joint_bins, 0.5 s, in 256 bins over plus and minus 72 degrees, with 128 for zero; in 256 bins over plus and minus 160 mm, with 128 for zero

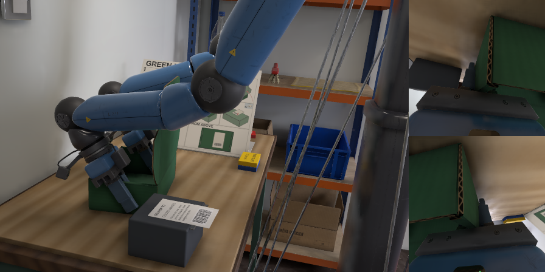R joints -20 31 41 6 -105 -168, 430 -61 37, -54 -9 -83, 14 -99 2, 14. L joints -5 19 60 7 -113 -165, 405 163 38, -56 -7 -82, 15 -99 -2, 13. Torso joints 786. Base. Camera 85 902 437, 21 -93 -28, -97 -24 7

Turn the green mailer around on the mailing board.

128 121 145 128 118 130 10 128 124 139 128 126 128 99 128 128 128 128
